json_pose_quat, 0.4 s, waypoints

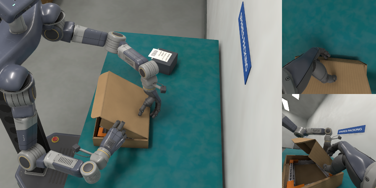R 439 -169 140, 8 86 -51, 49 41 77, 37, tips 15 21 124, 23 72 125, 6 73 125, -10 41 66, -21 39 60. L 553 -23 79, -38 -51 -77, -62 -49 62, 70, tips 15 -4 124, 24 -90 125, 6 -89 125, -10 -40 66, -22 -39 59. Base. Camera 659 -1022 1295, -9 68 -73, 99 13 0
{"right": {"position": [0.439, -0.169, 0.140], "rotation": [0.091, -0.239, -0.835, -0.486], "gripper": 0.037, "thumb": [0.015, 0.021, 0.124], "index": [0.023, 0.072, 0.125], "middle": [0.006, 0.073, 0.125], "ring": [-0.010, 0.041, 0.066], "little": [-0.021, 0.039, 0.060]}, "left": {"position": [0.553, -0.023, 0.079], "rotation": [0.328, 0.859, -0.386, -0.072], "gripper": 0.070, "thumb": [0.015, -0.004, 0.124], "index": [0.024, -0.090, 0.125], "middle": [0.006, -0.089, 0.125], "ring": [-0.010, -0.040, 0.066], "little": [-0.022, -0.039, 0.059]}, "base": [0.000, 0.000, 0.000]}

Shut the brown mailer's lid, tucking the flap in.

{"right": {"position": [0.436, -0.175, 0.148], "gripper": 0.043, "thumb": [0.015, 0.015, 0.124], "index": [0.023, 0.077, 0.125], "middle": [0.006, 0.079, 0.125], "ring": [-0.010, 0.041, 0.065]}, "left": {"position": [0.551, -0.023, 0.077], "rotation": [0.326, 0.859, -0.389, -0.071], "thumb": [0.015, -0.005, 0.124], "index": [0.024, -0.089, 0.125], "ring": [-0.010, -0.040, 0.065], "little": [-0.021, -0.039, 0.058]}}
